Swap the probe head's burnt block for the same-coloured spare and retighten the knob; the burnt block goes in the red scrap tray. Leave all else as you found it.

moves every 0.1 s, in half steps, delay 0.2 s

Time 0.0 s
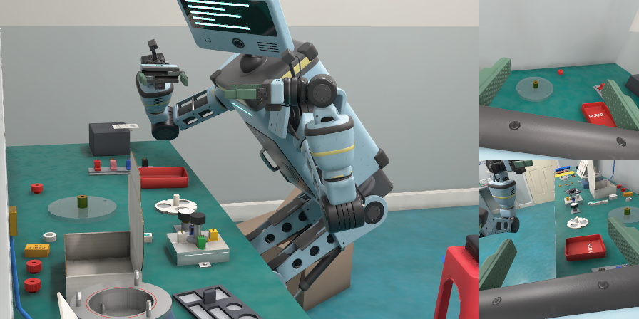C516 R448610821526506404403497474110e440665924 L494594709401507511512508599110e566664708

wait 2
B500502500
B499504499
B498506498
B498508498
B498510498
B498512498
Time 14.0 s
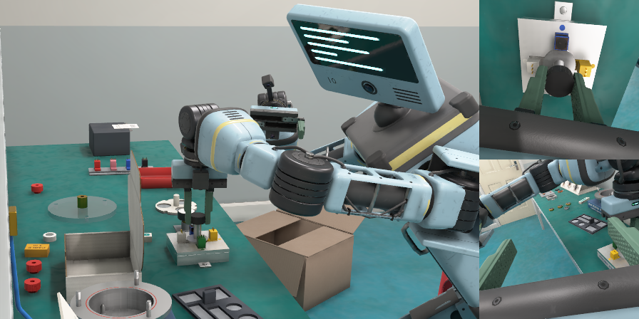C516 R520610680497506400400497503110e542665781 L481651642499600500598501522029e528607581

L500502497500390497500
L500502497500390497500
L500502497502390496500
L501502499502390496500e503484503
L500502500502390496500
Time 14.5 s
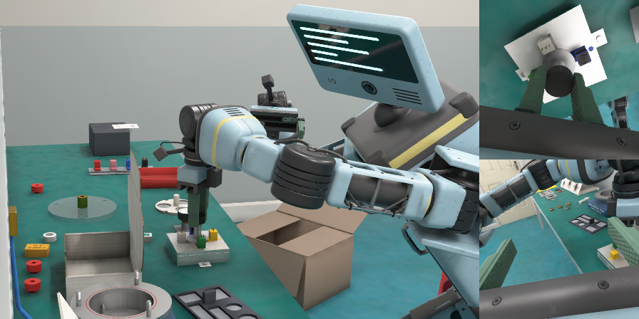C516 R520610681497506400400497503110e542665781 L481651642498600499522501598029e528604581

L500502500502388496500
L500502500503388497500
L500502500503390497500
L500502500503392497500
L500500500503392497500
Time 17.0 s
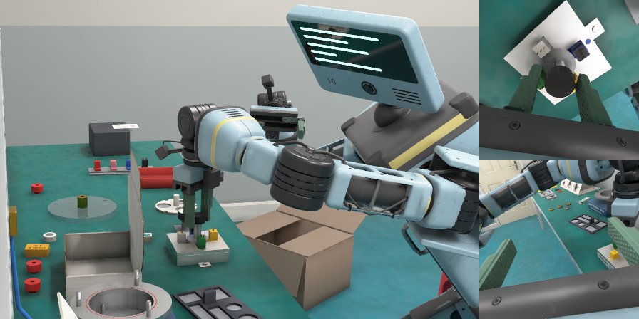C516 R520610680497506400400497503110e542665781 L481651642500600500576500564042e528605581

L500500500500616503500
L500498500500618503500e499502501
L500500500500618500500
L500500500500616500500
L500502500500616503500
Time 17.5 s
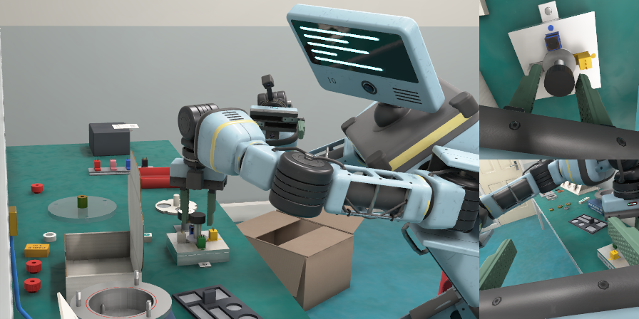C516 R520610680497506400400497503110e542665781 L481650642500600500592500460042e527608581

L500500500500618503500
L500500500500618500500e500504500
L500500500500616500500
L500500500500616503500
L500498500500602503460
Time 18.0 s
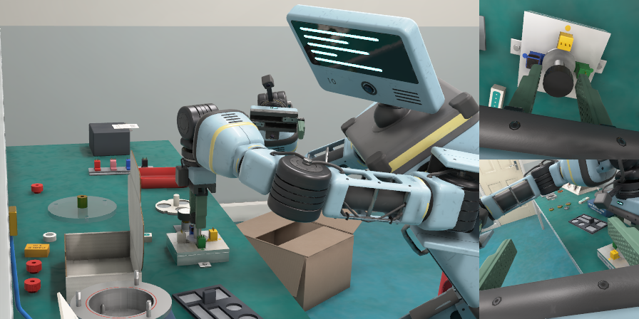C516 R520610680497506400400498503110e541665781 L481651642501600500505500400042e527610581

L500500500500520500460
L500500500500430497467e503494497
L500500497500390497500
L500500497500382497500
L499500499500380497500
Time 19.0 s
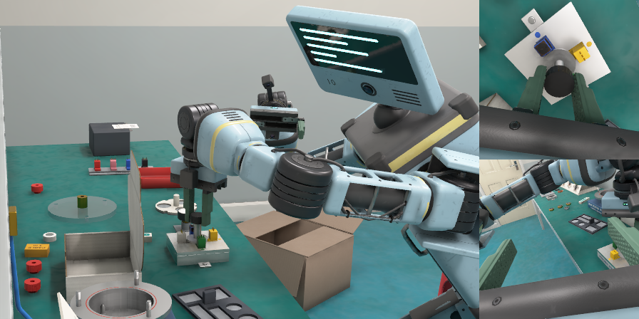C516 R520610680497506400400497503110e541665781 L481650642500600500594501465031e527608581

L499500499500382497500e504486499
L499500499500382497500
L499500499500382497500
L500500497500382497500
L500500497502382496500
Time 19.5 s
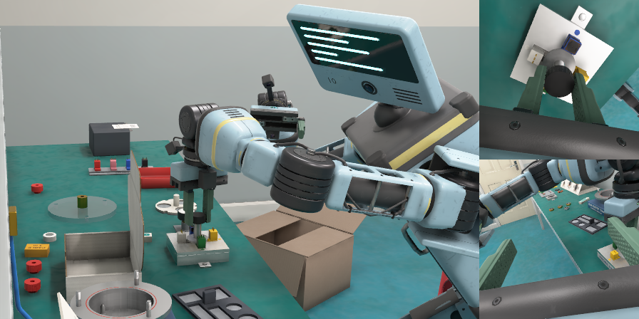C516 R520610680497506400400497503110e542665781 L481650642499600500573501569031e528605581

L499500499502382496500e503486503
L499500499502382496500
L499500499500382497500
L499500499500382497500
L499500499501382499500
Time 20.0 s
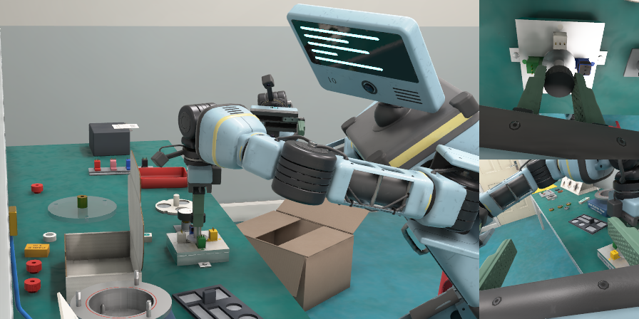C516 R520610680497506400400497503110e542665781 L481650642500600499470501596031e529602581

L500500500500382497500e506484500
L500500500500382497500
L500500500500382497500
L500500500500390497500
L500500500500432497500
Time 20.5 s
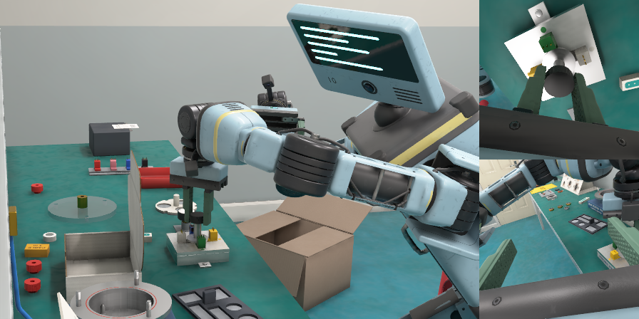C516 R520610680497506400400497503110e542665781 L481650642500600500404500526031e529599581

L500500500500476497500
hold
hold
L500500500500550500511e499502501
L500500500500600500500
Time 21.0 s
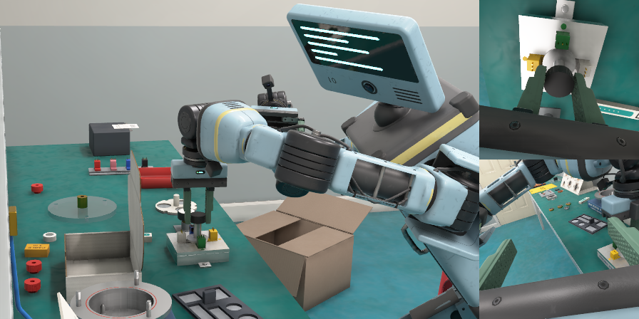C516 R520610680497506400400497503110e542665781 L481650642500600500401500485031e530597582

L500500500500616500500
L500500497500616500500
L499500499500618503500
L500500500500618503500e497508500
L500502500500618503500
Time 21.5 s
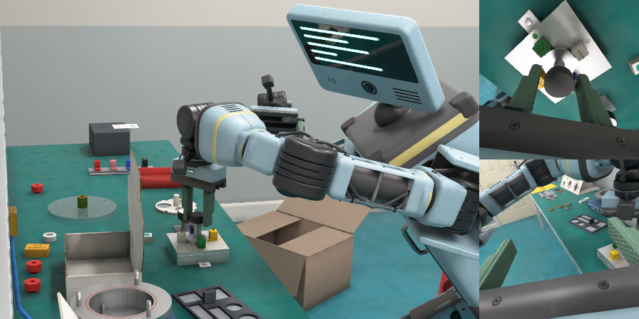C516 R520610680497506400400497503110e542665781 L481650642500600500436500577042e529601581

L500500500501618501500
L500500500501616501500
L500500500500618503500e499508499
L500502500500618503500
L500500500500618503500
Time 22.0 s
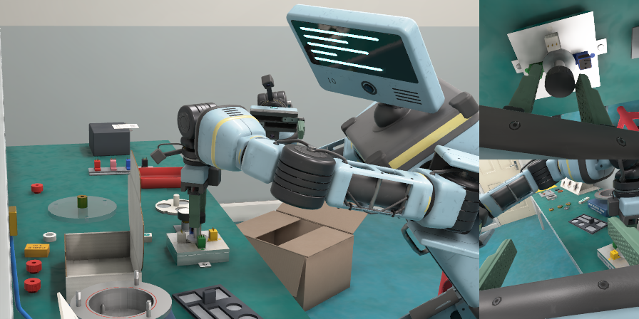C516 R520610680497506400400497503110e542665781 L481650642500600500541500591042e528604581

L500500500499616501500
L500500500499616501500e497508503
L500500500501618501500
L501500499501618501500
L500500500500616503500e499502501
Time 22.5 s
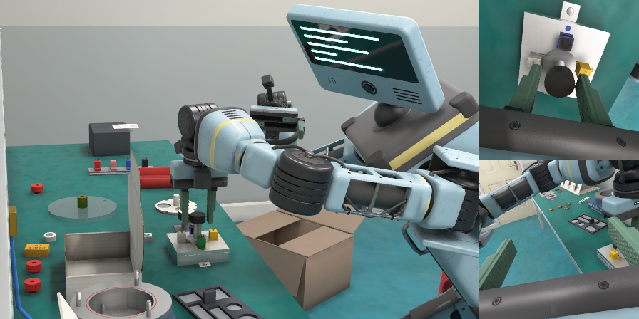C516 R520610680497506400400497503110e542665781 L481650642500600500600500503042e528607581

L500500500499616501500
L500500500500618500500
L500502500501618501500
L500500500500618503500
L500500500500618503500
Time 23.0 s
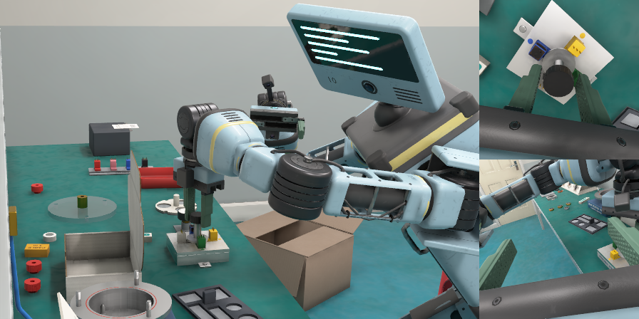C516 R520610680497506400400497503110e542665781 L481650642500600500557500418042e527609581

L500500500500618500500e500504500
L500500500500602500460
L500500500500518500460e504478499
L500498500500430500462
L499498499499390499500e506478497
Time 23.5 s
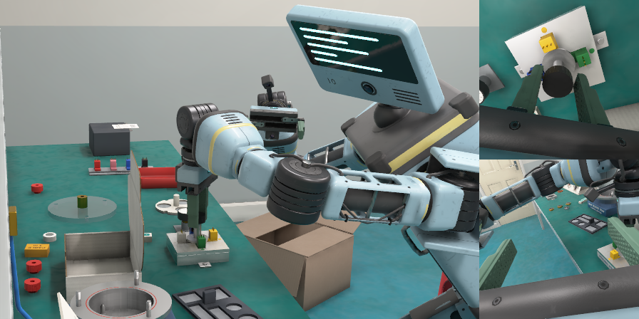C516 R520610680497506400400497503110e542665781 L481651642501600500470501405030e527609581

L499498499500382497500
L499498499500380497500
L499498499500380497500
L499498499500380497500
L499498499499380499500e506486497
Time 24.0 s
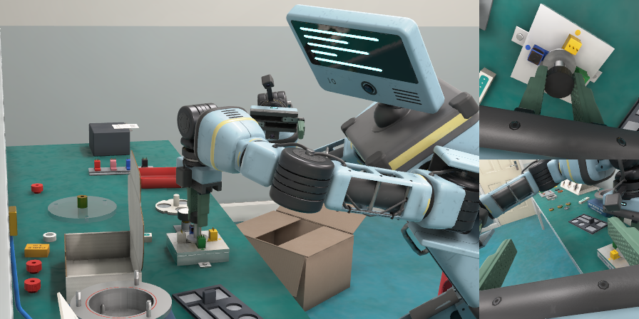C516 R520610680497506400400497503110e542665781 L481651642500600500569500428029e528605581

L499498499499380499500
L499498499500382497500
L500498497500382497500e503484503
L500498497500382497500
L500498497500386497500
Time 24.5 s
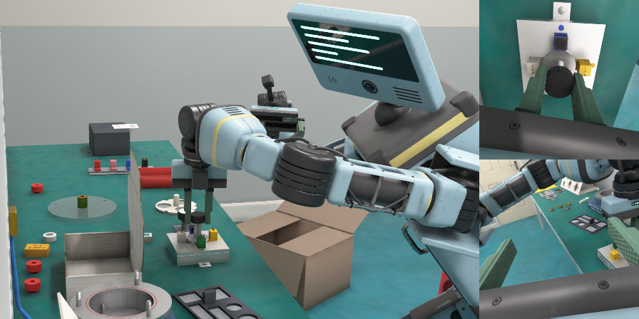C516 R520610680497506400400497503110e542665781 L481650642499600500595501530029e529602581

L500498500502390496500
L500498500502388496500
L500498500502384496500
L500498500502382496500
L500496500502382496500
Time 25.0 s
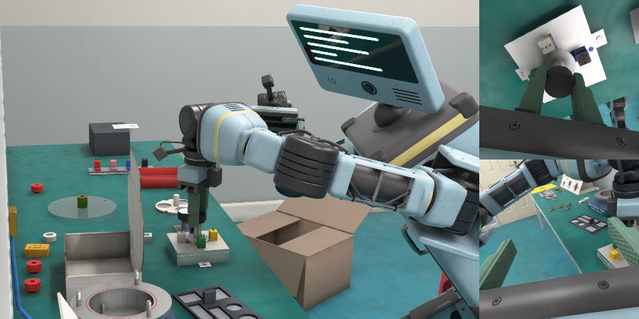C516 R520610680497506400400497503110e542665781 L481650642499600499518501598029e529599581

L500496500503382497500
L500494500503382497500
L500494500503384497500
L500492500501382499500e507478505
L500492500501382499500e507474507
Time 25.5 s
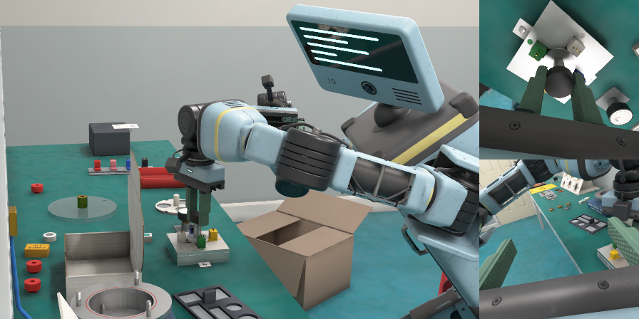C516 R520610680497506400400497503110e542665781 L481650642500600499420500560029e530596582

L500492500503386497500
L500492500503422497500
L500492500501470499500
hold
hold
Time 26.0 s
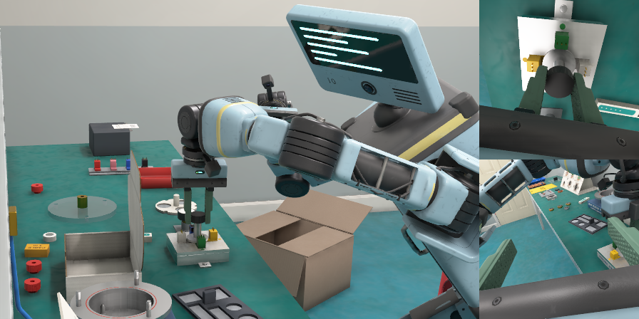C516 R520610680497506400400497503110e542665781 L481650642500600499401500485029e532592583

L500496500500548500513
L500498500500598500500
L500500500500618500500
L501504499500618500500e497514494
L500502500501618501500
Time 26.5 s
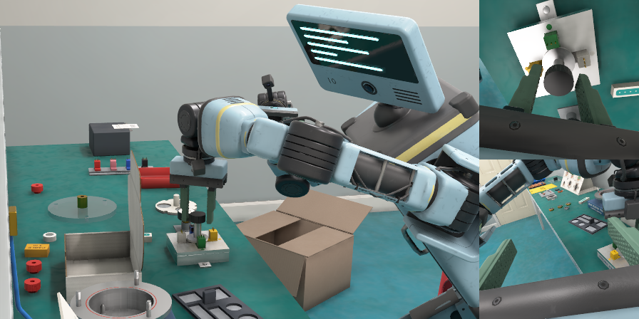C516 R520610680497506400400497503110e542665781 L481650642500600500409500542042e530595582

L500502500500618503500
L500502500500618503500
L500500500500618503500
L500500500499616501500
L500500500499616501500e497510500
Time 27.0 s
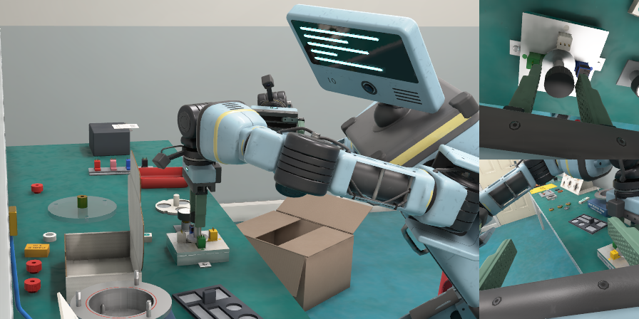C516 R520610680497506400400497503110e542665781 L481650642499600500498500600042e529599581

L500500500501618501500
L500500500501618501500
L500502500500616503500e497508500
L500500500500618503500
L501500499500618503500
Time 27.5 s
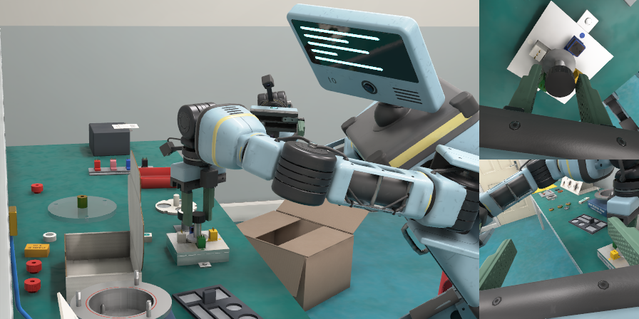C516 R520610680497506400400497503110e542665781 L481650642500600500588500547042e529603581

L501502499500616500500
L500500500500618500500
L499500501500618503500e497504503
L500500500500616503500
L500498500501616501500
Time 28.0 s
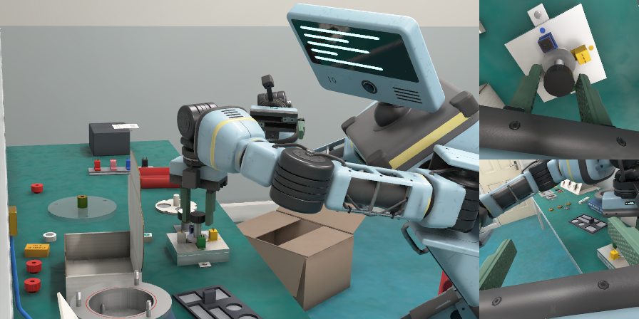C516 R520610680497506400400497503110e542665781 L481650642500600500587500450042e528606581

L500500500500618500500
L500500500499618501500
L500500500500616503500e499502501
L500500500501602501460
L500500500500520500460
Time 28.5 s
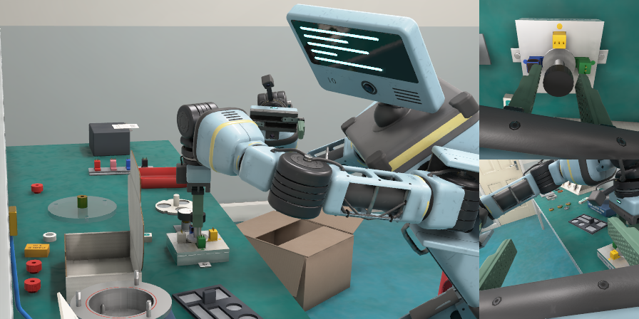C516 R520610680497506400400497503110e542665781 L481650642500600500483500401042e527608581

L500502500499430499460
L499500499499390499500
L499500499500382497500
L499500499500382497500e504490496
L499500499499382499500
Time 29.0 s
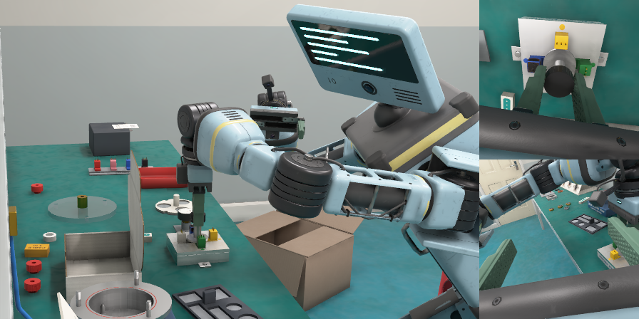C516 R520610680497506400400497503110e542665781 L481650642500600500532500405031e527608581

L499500499499382499500
L499500499500382497500e503488497
L499500499500382497500
L499500499499382499500
L500500497500382497500
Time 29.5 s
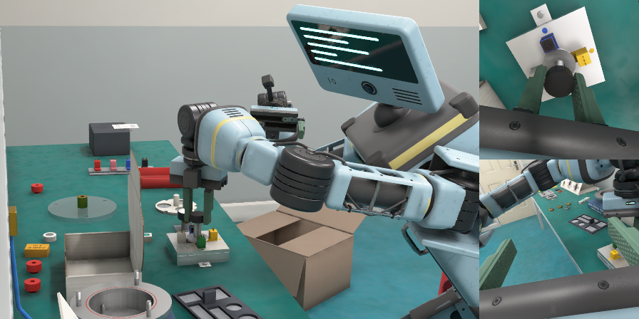C516 R520610680497506400400497503110e542665781 L481650642500600501599500487031e528605581

L500500497500382497500e503482503
L499500499500382497500
L499500499500382497500
L500500500502382496500
L500500500502382496500
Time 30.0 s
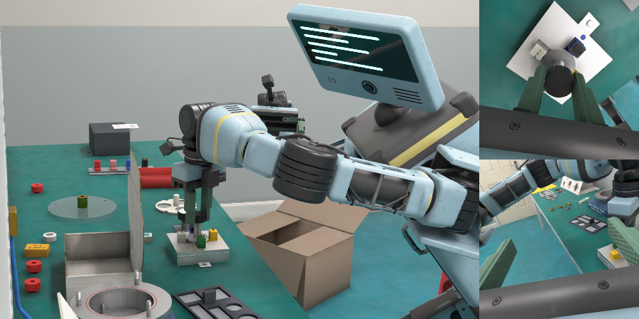C516 R520610680497506400400497503110e542665781 L481650642498600500556501583031e529601581

L500500500502382496500e504482504
L500498500502382496500
L500498500500382497500
L500496500500382497500
L500496500500382497500
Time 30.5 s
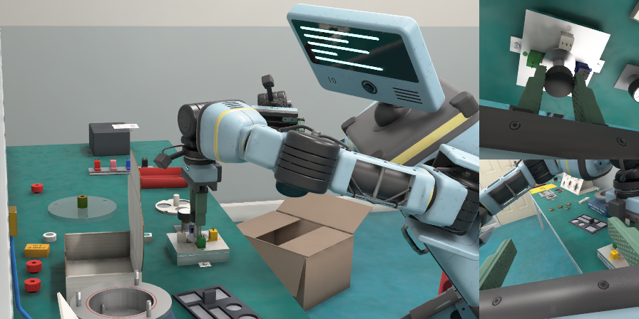C516 R520610680497506400400497503110e542665781 L481650642500600499450500586031e530597582

L500494500500384497500e508478503
L500494500500384497500
L500494500500390497500
L500494500499432499500
L500494500499476499500
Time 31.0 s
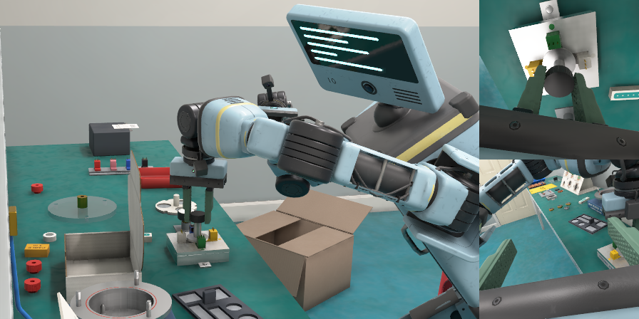C516 R520610680497506400400497503110e542665781 L481650642500600500400500496031e531593583

hold
hold
L500498500500550500511
L500500500500598500500
L500502500500616500500
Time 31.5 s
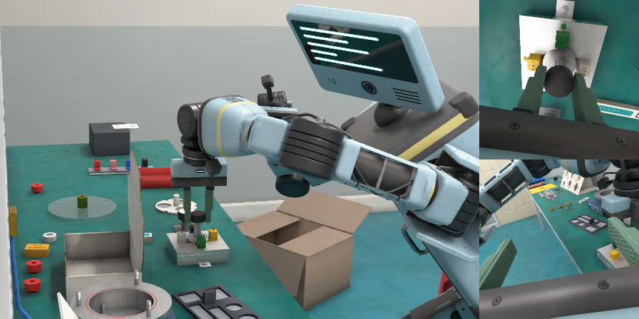C516 R520610680497506400400497503110e542665781 L481650642500600499401500490031e531592583

L501504499499618501500e496516496
L500502497500618503500
L500500500501618501500
L500502500501616501500e496512498
L500502500500616503500
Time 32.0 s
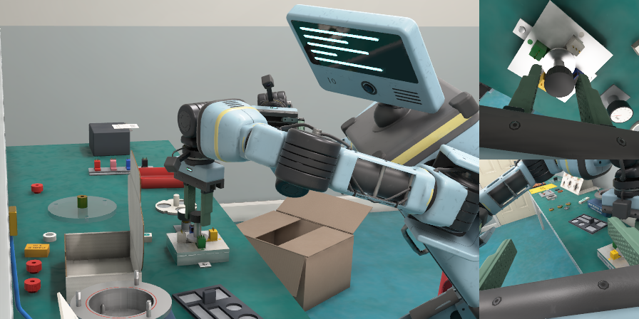C516 R520610680497506400400497503110e542665781 L481650642500600500446500584042e530597582

L500500500500618503500
L500500500500618503500
L500502500499618501500
L500500500499618501500e499510499
L501500501501618501500
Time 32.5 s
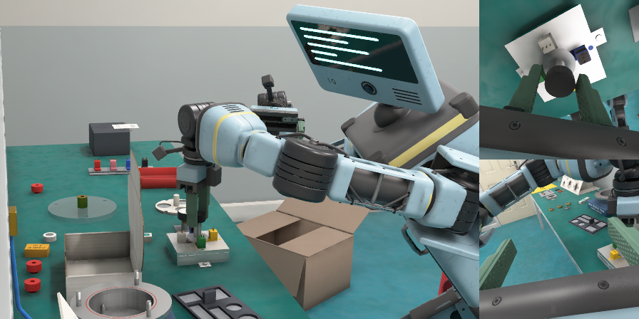C516 R520610680497506400400497503110e542665781 L481650642499600500560501580042e529602581

L500500500501616501500
L499500499500618503500e497508500
L500500500500618503500
L501500501500618500500
L500502500499616501500
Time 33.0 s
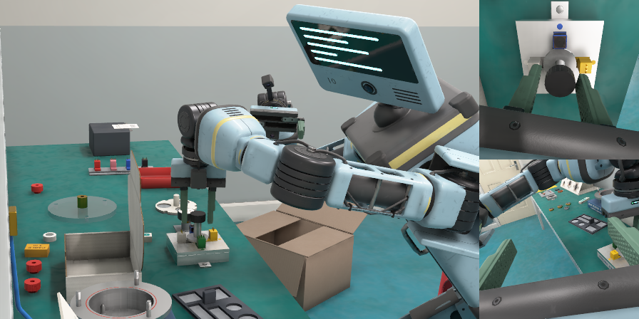C516 R520610680497506400400497503110e542665781 L481650642499600500600501492042e528604581

L500500500500618503500e500506497
L501500499501618501500
L500498500500618500500
L499500499499616501500
L500500500500616503500e499504501
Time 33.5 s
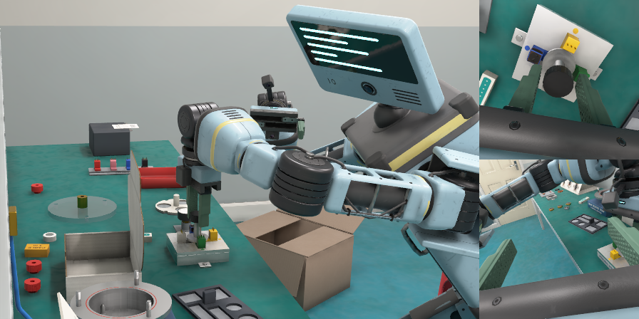C516 R520610680497506400400497503110e542665781 L481650642501600500526500404042e527608581

L500500500501602501460
L500500500500520500460
L500502500499430499462
L499500499499388499500
L499500499500382497500e504488496
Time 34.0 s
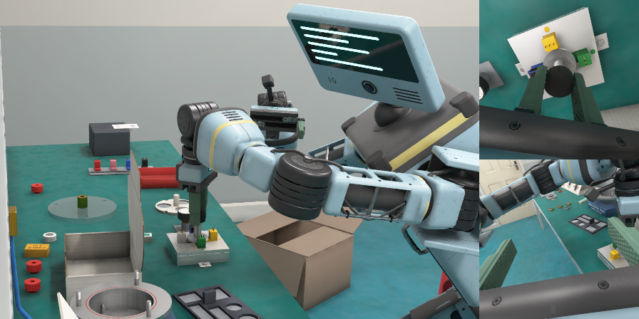C516 R520610680497506400400497503110e542665781 L481650642500600500488500401029e527608581

L499500499500380497500
L499500499500380497500
L499500499500380497500
L499500499500380497500
L499500499500380497500e506486497
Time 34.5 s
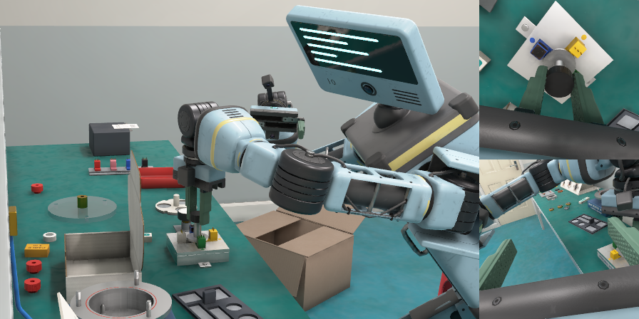C516 R520610680497506400400497503110e541665781 L481650642500600500584500445029e528606581

L500500497500380497500
L500500497500382497500
L500500497500382497500
L500500497502380496500e504482502
L500500497502380496500
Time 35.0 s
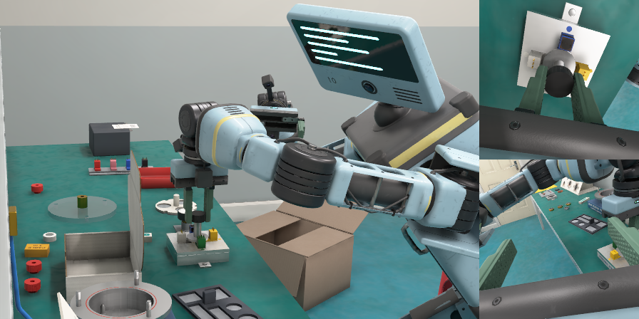C516 R520610680497506400400497503110e542665781 L481650642499600500586501550029e529603581

L501500499502380496500
L501500499502380496500
L501500499502382496500
L501498499502382496500
L500498500502380496500e504484504
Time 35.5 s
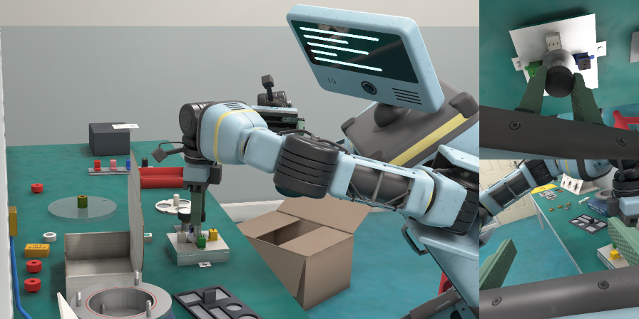C516 R520610680497506400400497503110e542665781 L481650642498600499504501600029e529599581

L500496500502380496500
L500496500503382497500
L500494500503382497500e508476503
L500494500503382497500
L500494500500390497500
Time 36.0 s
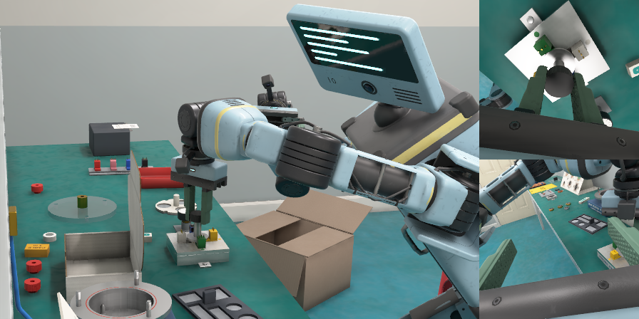C516 R520610680497506400400497503110e542665781 L481650642500600499412500547029e530596582

L500494500500432497500
hold
L500500500500496500500
hold
hold
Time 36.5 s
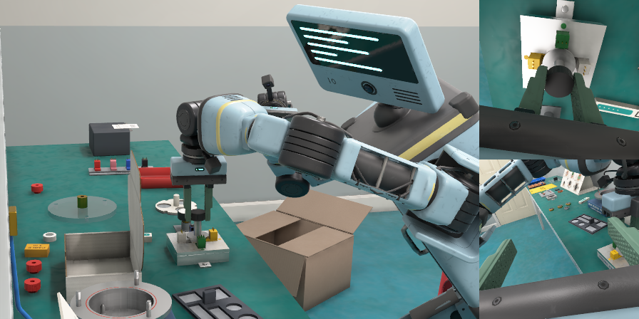C516 R520610680497506400400497503110e542665781 L481649642501600500401501485029e531592583

R492504494503508497460 L500486500
R484510485506516495460 L500472500
R474518475510528491460 L501456501
R464526465515538487460 L502448496500502503500
R454532461518548484460 L497446473496504514500
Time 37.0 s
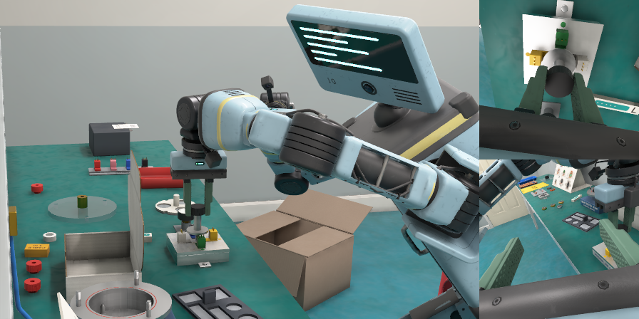C516 R516612677485512402401501515077e540662782 L481643642501600500401500485029e532590584

R448534458521554481467 L494452446493508525500e531482451
R447534456521558481500 L492468416489510539500e539510414
R447534456521558481500 L489484392486512550500e548536389
R448536458522558480500 L488492382484514557500e557558381
R451536461522558480500e452462384 L489490386484516557500e560574390
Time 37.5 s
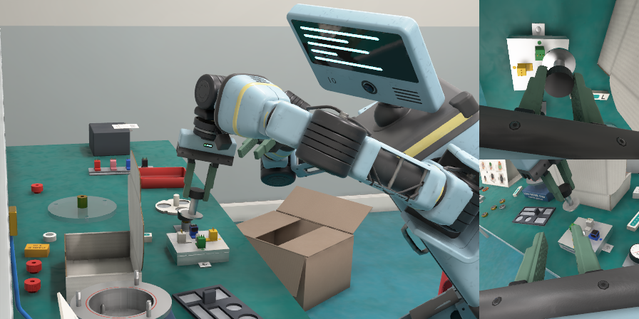C516 R504621667449532420418509556030e530655771 L479633628477597494403476492029e538587573

R454536461522556480500e461446390 L490488396484514552500e564568407
R455540459522554480500e467418412 L491488409485510546500
R455552465519548483500e477414435 L494488430490508536500
R456564469515540487500e487430453 L497492449491506526500
R459566478509524492500e494452478 L496496466493504517500
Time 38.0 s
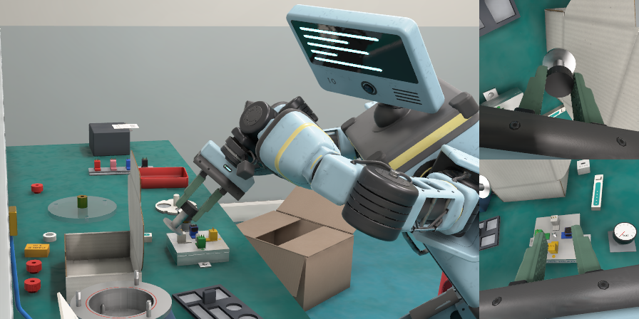C516 R490633655425557467462504593030e516636741 L476630599431572489427432510029e559605543

R468558486503508497500e499472499 L497498479497502511500
R479546495e500492508
R489528497
R496514498 L500498500
hold
